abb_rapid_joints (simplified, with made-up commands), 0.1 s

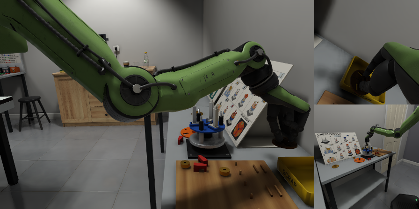R joints 29 27 73 -74 36, 602 -446 106, -2 -4 -100, 71 -70 1, 3, tips 15 34 124, 16 60 126, 7 45 63, -10 43 56. Torso joints 765. Base. Camera 55 -676 352, 56 78 -27, 81 -59 -5
MoveAbsJ [29.4,27.1,72.8,-74.4,36.2], v10, fine, tool0;
g_MoveTo 2.5;
Set_thumb [15.3,34.5,123.8];
Set_index [16.3,59.6,125.5];
Set_middle [6.6,44.5,63.3];
Set_ring [-9.9,43.3,55.6];
Set_torso [765.0];
Set_base [0.0,0.0,0.0];

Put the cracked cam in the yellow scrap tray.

MoveAbsJ [33.6,28.8,59.5,-66.6,38.4], v600, fine, tool0;
g_MoveTo 0.0;
Set_thumb [16.3,44.2,121.0];
Set_index [17.6,49.7,122.4];
Set_middle [6.6,45.0,62.7];
Set_ring [-9.9,43.3,55.5];
Set_base [-0.1,0.0,0.0];
